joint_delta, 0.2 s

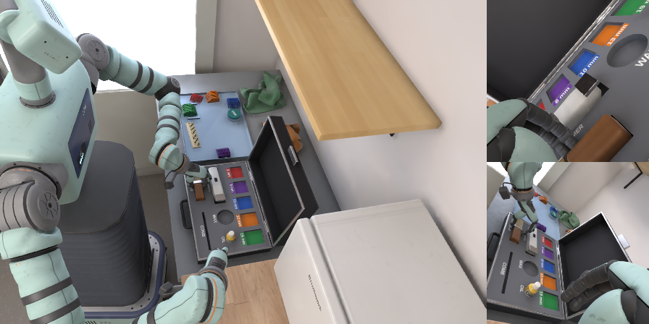R joints 25 55 6 110 129 -111 0, 421 -292 242, 3 10 -99, 35 93 11, 50, tips 13 8 105, 18 70 106, 3 71 105. L joints 45 32 -72 121 54 -128 141, 373 70 47, 3 2 -100, -98 -19 -3, 23, tips 12 -21 105, 17 -56 105, 4 -57 105. Torso joints 289. Base. Camera 381 -592 1061, 11 60 -79, 99 -3 12

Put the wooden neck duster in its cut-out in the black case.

R500500500500500500500499t499500500i500499500m500500500 L500500500500500500500485t501489497i500507498m500504498 B500500500
